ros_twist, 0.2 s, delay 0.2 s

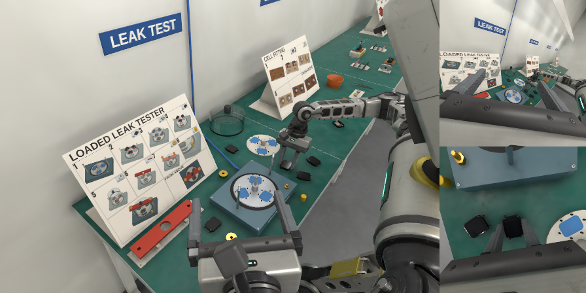R 366 -301 17, 2 26 -97, 100 -5 0, 37. L 310 238 392, 57 -82 -7, -81 -57 8, 110. Base. Camera 208 467 708, 39 -66 -64, -86 -52 1

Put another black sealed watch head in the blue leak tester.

right_twist: {linear: {x: -0.014, y: 0.020, z: 0.122}, angular: {x: 0.02, y: 0.01, z: 0.00}}
right_gripper: {position: 0.027}
left_twist: {linear: {x: 0.000, y: 0.000, z: 0.000}, angular: {x: 0.00, y: 0.00, z: 0.00}}
left_gripper: {position: 0.110}
cmd_vel: {linear: {x: 0.000, y: 0.000}, angular: {z: 0.00}}
